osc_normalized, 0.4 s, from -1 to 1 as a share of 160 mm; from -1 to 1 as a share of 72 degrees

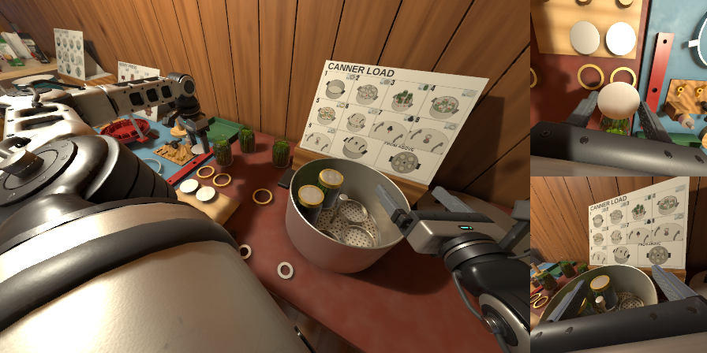R 464 41 253, 68 71 -17, 72 -69 0, 105. L 270 626 148, -1 -1 -100, -16 99 0, 66. Base. Head 49 45. Camera 94 61 525, 47 53 -70, 75 -66 0

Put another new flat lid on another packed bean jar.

[0.000, 0.000, 0.000, 0.000, 0.000, 0.000, -0.90, 0.535, 0.173, 0.228, 0.001, -0.005, 0.210, -0.10, 0.000, 0.000, 0.000, 0.000, 0.000]
